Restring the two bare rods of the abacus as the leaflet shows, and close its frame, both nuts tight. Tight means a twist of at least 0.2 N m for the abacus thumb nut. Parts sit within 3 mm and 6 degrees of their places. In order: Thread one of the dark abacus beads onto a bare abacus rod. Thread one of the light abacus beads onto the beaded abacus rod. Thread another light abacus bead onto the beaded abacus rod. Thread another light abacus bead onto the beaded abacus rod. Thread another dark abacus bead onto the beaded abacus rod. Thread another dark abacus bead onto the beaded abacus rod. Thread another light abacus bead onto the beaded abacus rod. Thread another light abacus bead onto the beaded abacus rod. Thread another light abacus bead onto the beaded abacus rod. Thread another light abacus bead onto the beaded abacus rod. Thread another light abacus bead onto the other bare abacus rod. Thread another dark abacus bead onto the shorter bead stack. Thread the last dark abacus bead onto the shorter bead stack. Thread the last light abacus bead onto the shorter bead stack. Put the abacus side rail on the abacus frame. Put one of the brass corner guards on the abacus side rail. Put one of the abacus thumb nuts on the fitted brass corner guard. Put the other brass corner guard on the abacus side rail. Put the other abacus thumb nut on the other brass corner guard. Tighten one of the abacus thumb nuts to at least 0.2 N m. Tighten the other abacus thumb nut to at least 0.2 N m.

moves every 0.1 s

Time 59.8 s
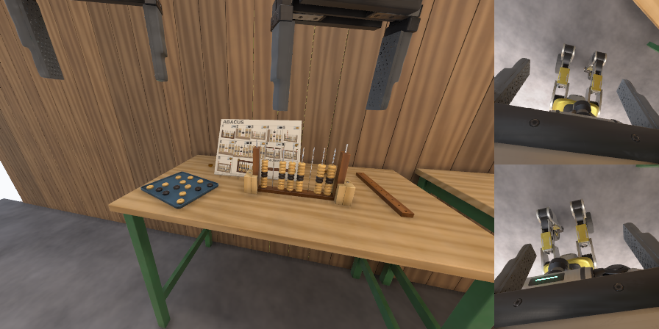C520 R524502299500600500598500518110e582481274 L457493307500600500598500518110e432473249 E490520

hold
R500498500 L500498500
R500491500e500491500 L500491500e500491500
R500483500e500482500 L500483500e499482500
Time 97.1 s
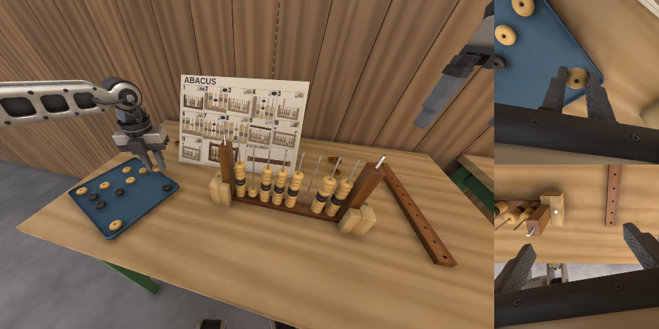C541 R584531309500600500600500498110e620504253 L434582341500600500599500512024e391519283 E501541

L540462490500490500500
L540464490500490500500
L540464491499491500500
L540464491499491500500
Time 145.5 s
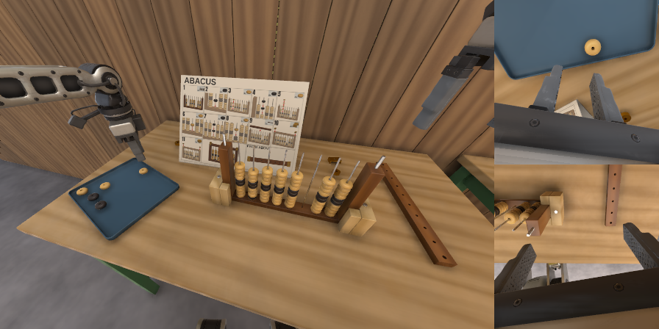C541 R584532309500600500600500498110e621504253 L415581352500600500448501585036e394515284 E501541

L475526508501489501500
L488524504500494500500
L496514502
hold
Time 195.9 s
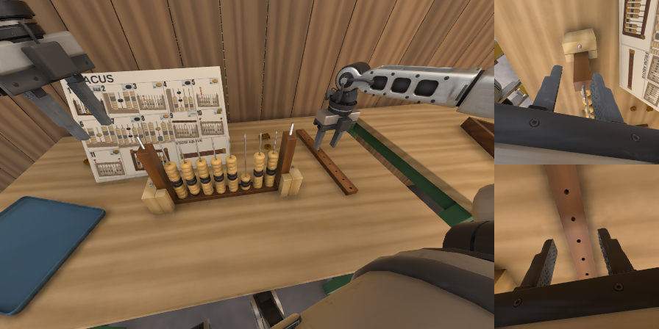C544 R566587361500600500597500524052e606523302 L433540313513599500524497597036e392499249 E477544

L446499490500511504500e485505481
L446499491500511504500e487504481
L445499491501512503500e488505483
L445499491501512503500
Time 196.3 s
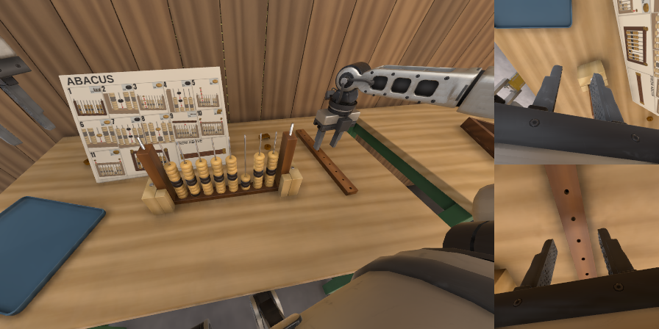C544 R566587361500600500597500524052e606523302 L406539308508600499542497591036e386502241 E477544

L445499491500511503500
L446499491500511504500
L447499491501511504500
L448499491501511503500
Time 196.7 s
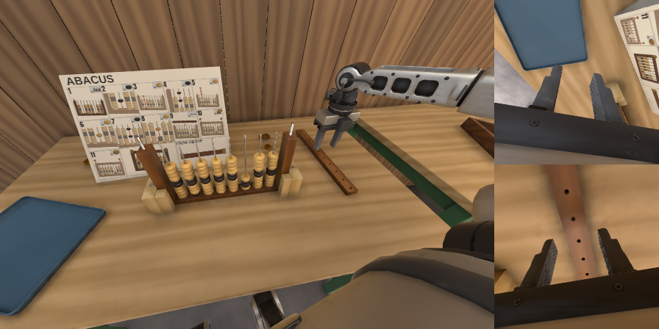C544 R566587361500600500597500524052e606523302 L383539304503600499556499583036e382505236 E477544

L456499493500510503500
L466499495500507502500
L481499497500504502500
L493500499
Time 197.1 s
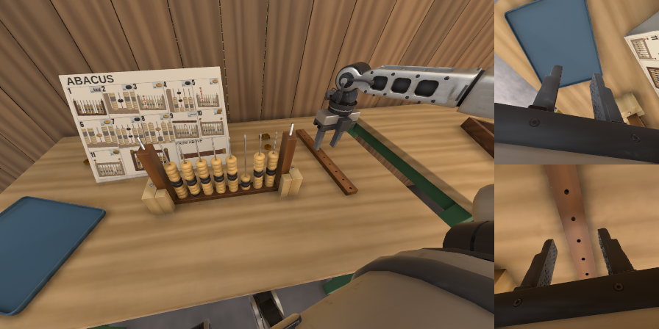C544 R566587361500600500597500524052e606523302 L368539302501600499565500576036e382506235 E477544

hold
hold
R500510501499501500494
R500519501
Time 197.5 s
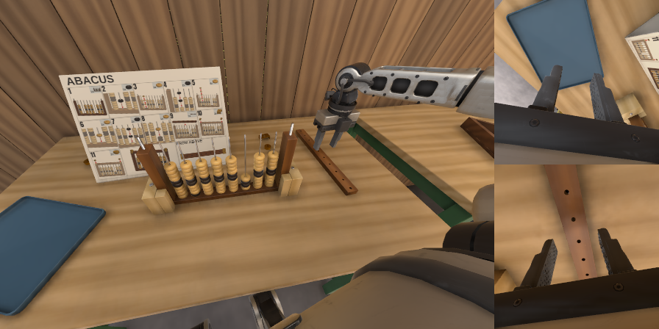C544 R566588361500600500597500523048e606523302 L368539302500600499565501576036e382506235 E477544

R500521500
R500517500
R500515500
R500513500
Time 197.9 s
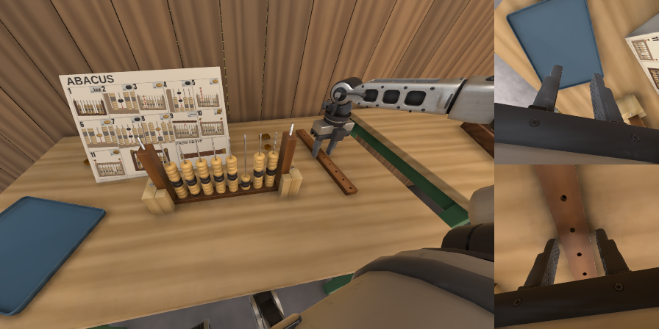C544 R566596361500600499597500523046e605525303 L368539302500600499565501576036e382506235 E477544

R500508500
hold
hold
R500499500500500501460
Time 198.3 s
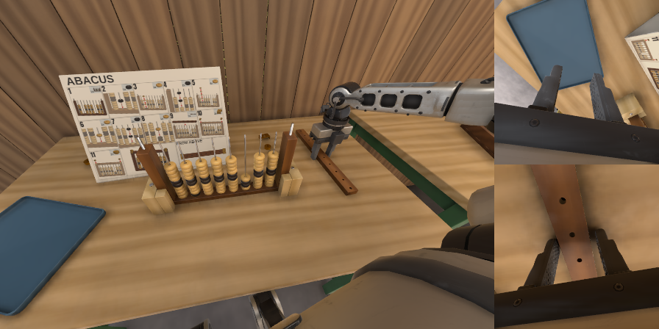C544 R566599361500600499597500523046e604525304 L368539302500600499565501576036e382506235 E477544

R500499500500500501460
R500500500500500500460
R500500500500500500490
R500497500500500500490
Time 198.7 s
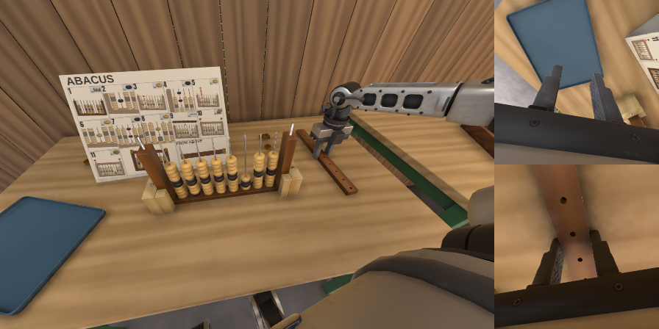C544 R566598361499600499597501523033e605525303 L368539302500600499565501576036e382506235 E477544

R498485499500501500490
R495470498500502500500
R488457494500507500500
R481451491500511500500
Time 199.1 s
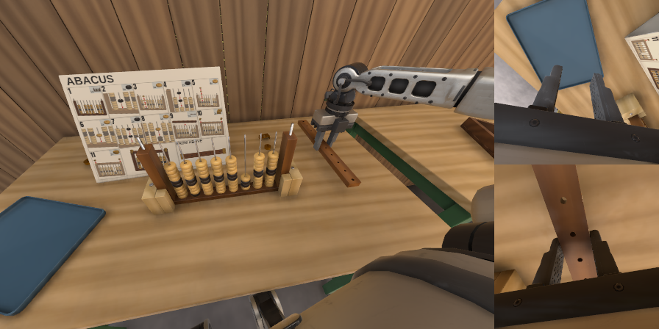C544 R562584359499600500599501515033e606523302 L368539302500600499565501576036e382506235 E477544

R477450489500513500500
R476451488500514500500e493482504
R475451488500514500500
R475451488500514500500
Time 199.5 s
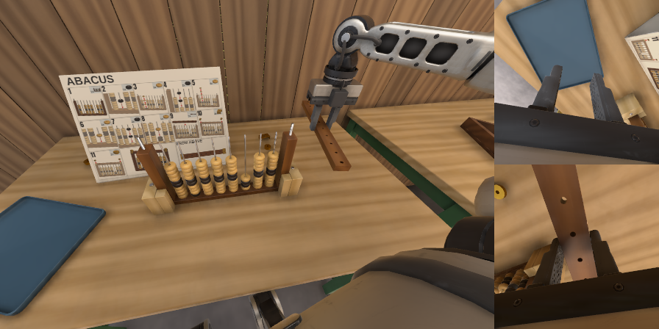C544 R552563355499600500600501495033e603517303 L368539302500600499565501576036e382506235 E477544

R475452487499515500500
R474453487499515500500
R471461486500517500500
R469471485500518500500e483478505
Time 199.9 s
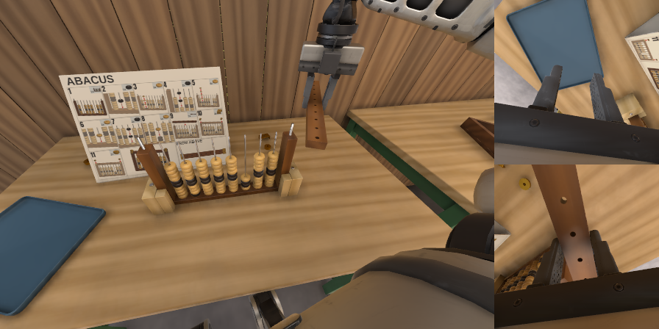C544 R540545349500600500596500471033e597508306 L368539302500600499565501576036e382506235 E477544

R468483484500519500500 Le501497499
R467492484500519500500
R467498484500519501500
R468499485500519501500
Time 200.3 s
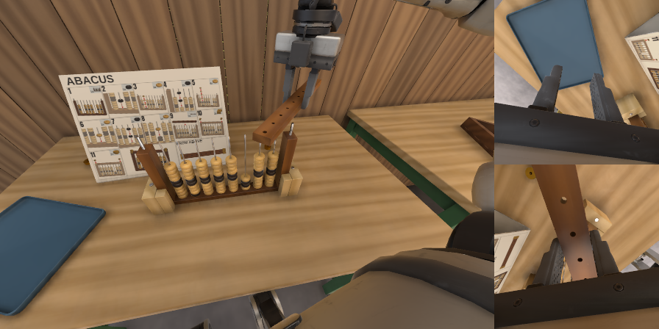C544 R526542342500600500583500445033e590501309 L368539302500600499565501576036e382505235 E477544

R468498485500519500500
R467497484499519500500
R467497484500519501500e478485503
R468498484500519501500e478484502
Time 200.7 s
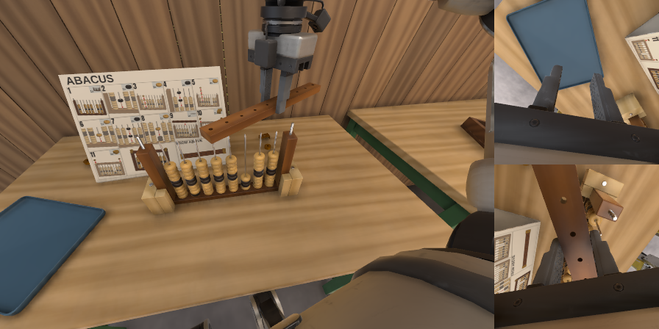C544 R512540335500600500564500423033e581495311 L368538302500600499565501576036e382505235 E477544

R468498484500519500500
R468497484500519500500
R468497484500519500500
R468497484500519501500
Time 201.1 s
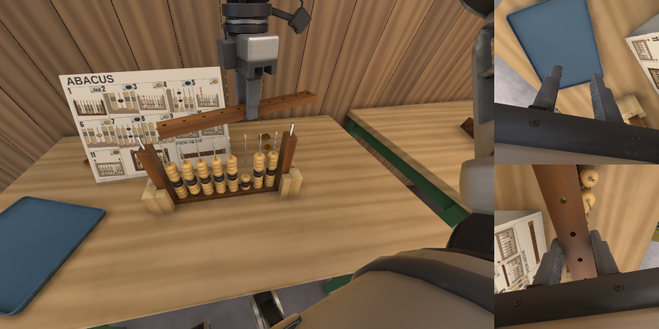C544 R498540328500600500540500408033e570490312 L368539302500600499565501576036e382505235 E477544

R468498485500519501500e473486497
R470500486500518500500
R478506489500513500500
R486512493500508501500
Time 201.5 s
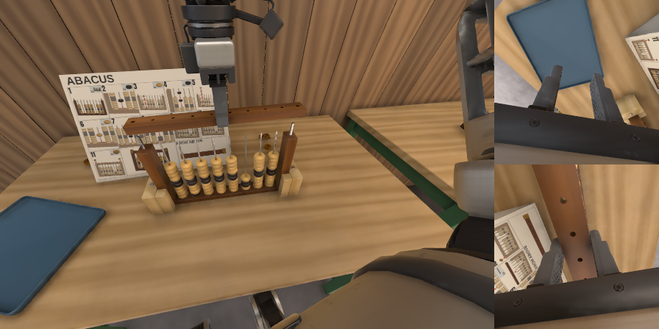C544 R487541323500600500518500402033e559485311 L368539302500600499565501576036e382505235 E477544

R494510497
R499503499500501500500
hold
R500499500
R500500500
R500502500
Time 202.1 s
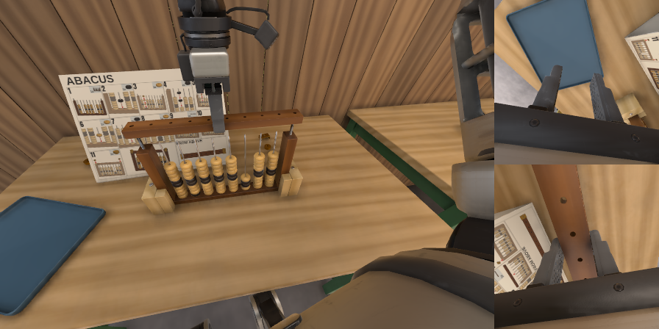C544 R486543322499600500516500401033e558485312 L368539302500600499565501576036e382505235 E477544

R500504500
R500505500
R500506500
R500506500
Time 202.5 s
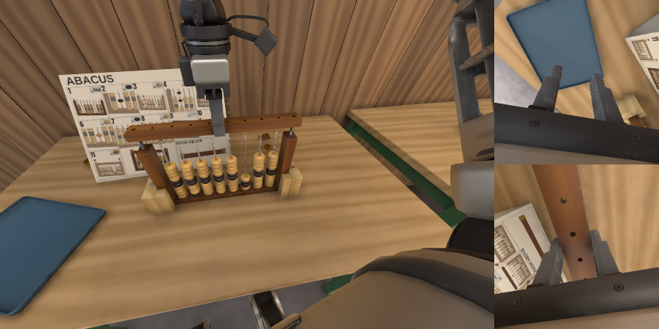C544 R486545322499600500516500401033e558486312 L368539302500600499565501576036e382505235 E477544

R500505500
R500505500
R500505500
R500505500
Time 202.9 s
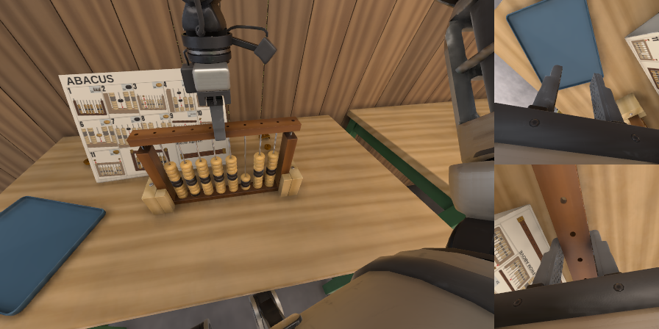C544 R486547322500600500516500401033e558487313 L368539302500600499565501576036e382505235 E477544

R500505500
R500505500
R500505500
R500506500
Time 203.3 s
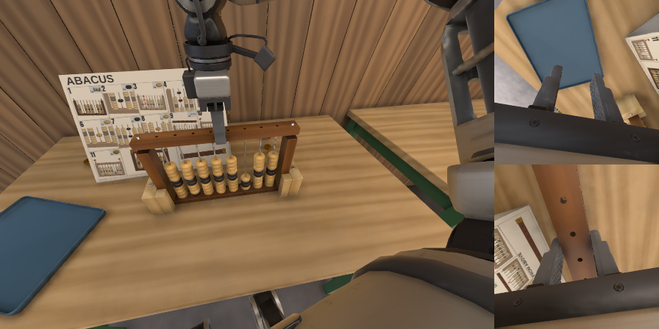C544 R486550322500600500516500401033e557488314 L368539302500600499565501576036e382505235 E477544

R500506500
R500505500
R500504500
R500503500
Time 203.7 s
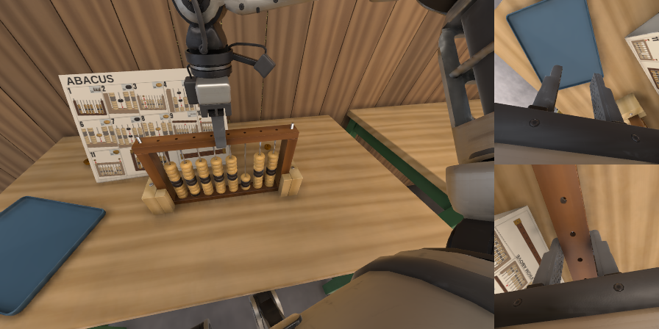C544 R486552322499600500516500401033e557488314 L368539302500600499565501576036e382505235 E477544

hold
hold
R500500500
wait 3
R500501500500500500515
hold
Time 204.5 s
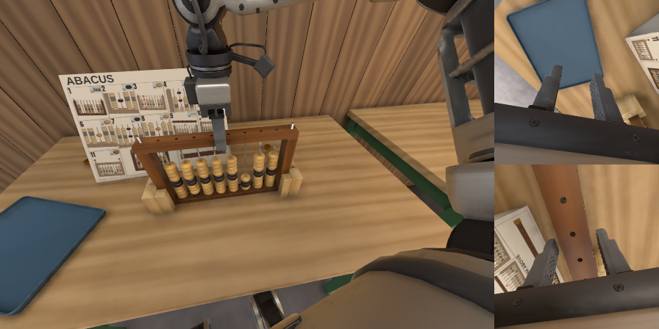C544 R486552322499600500516500401048e557489314 L368539302500600499565501576036e382505235 E477544

R500502500
hold
R501495501500500500510
R501480503500502500500
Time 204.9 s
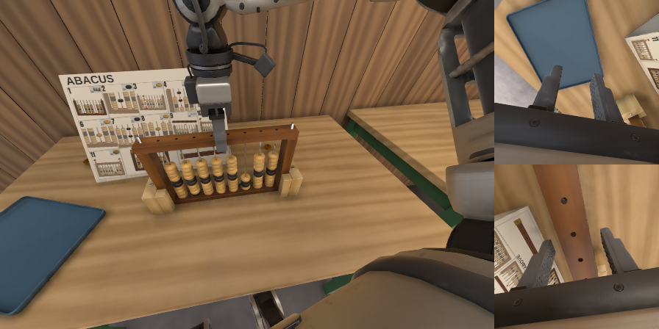C544 R486551322500600500516500401058e558489314 L368539302500600499565501576036e382505235 E477544

R502473509500505502500
R505482519500510506500
R507494529501515508500
R508500533501517509500
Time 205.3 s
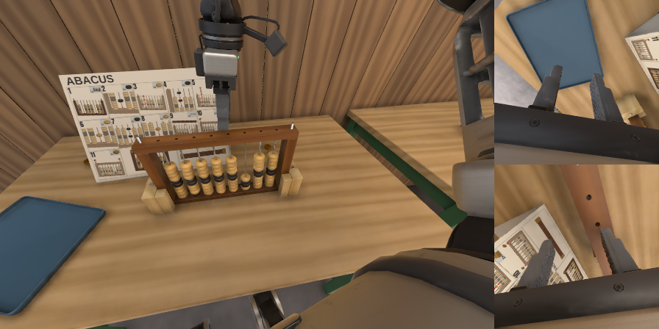C544 R488544330492600501502502400058e562488313 L368538302500600499565501576036e382505235 E477544

R507502532501517509500
R508502533501517509500e516507500
R508502533501517509500e515506500
R508502533501517510500e514507500
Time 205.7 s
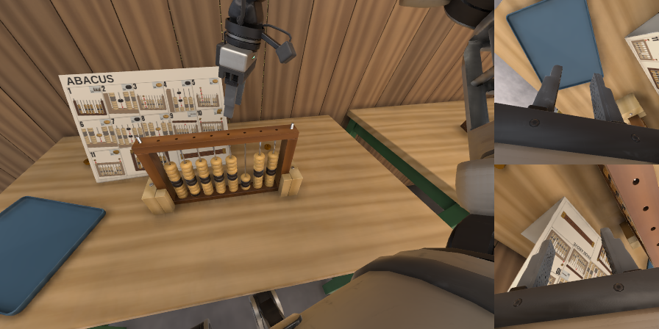C544 R492545346478597507473501404058e569492314 L368539302500600499565501576036e382505235 E477544

R508503533501516510500
R508502533501516509500
R508502533501517509500
R508502533501517509500
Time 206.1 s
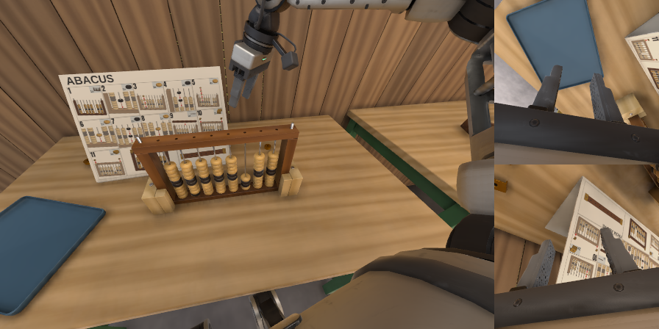C544 R495546360467593515450496413058e574496314 L368538302500600499565501576036e382505235 E477544

R509502533501517509500
R509502533501517509500
R509502533501517509500
R509502534501517509500
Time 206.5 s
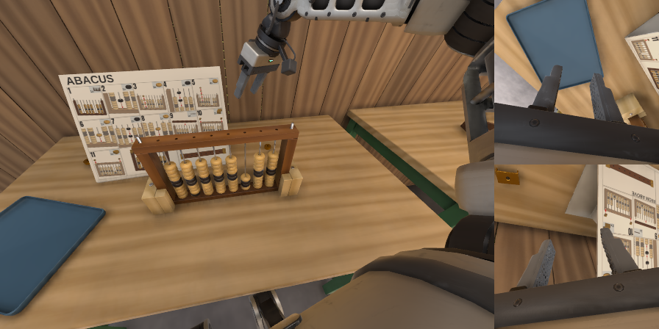C544 R499547375460588525431489429058e577499315 L368538302500600499565501576036e382505235 E477544

R509502534501516509500
R509502533501516509500
R508502529501515508500
R507501523501512506500
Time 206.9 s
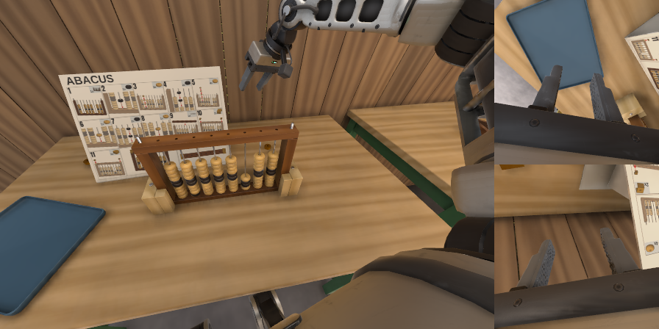C544 R503548388456583535418480446058e577503316 L368538302500600499565501576036e382505235 E477544

R504501516501508504500
R502500508501504502500
hold
hold
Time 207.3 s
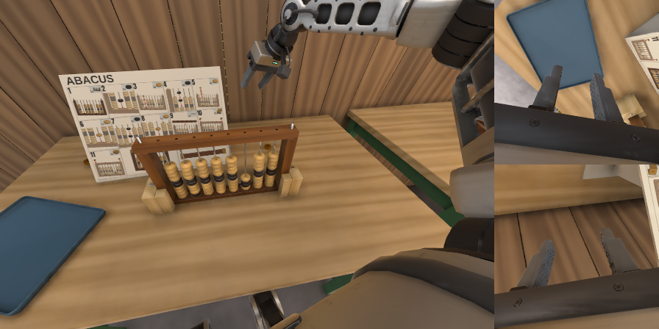C544 R504548391456581538416478450058e577503317 L368538302500600499565501576036e382505235 E477544

hold
R505512499498501497500e498498500
R510525498496502493500
R514535498494503490500
